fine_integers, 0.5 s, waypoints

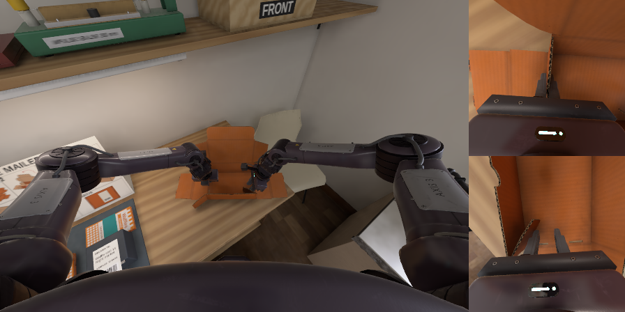R 478 -74 26, 1 33 -95, 100 1 1, 30. L 521 126 17, 29 0 -96, 0 -100 0, 2. Base. Head 0 52. Camera 130 -1 707, 62 0 -78, 0 -100 0
47804,-7436,2613,-20278,-20618,-3517,2986,52083,12644,1708,31052,-57,4669,242,0,0,0,-10,8997

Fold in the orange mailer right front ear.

46397,-6615,2037,-19820,-19845,-3155,2999,51615,12757,556,31107,-202,4467,0,-10,-5,3,-13,8998
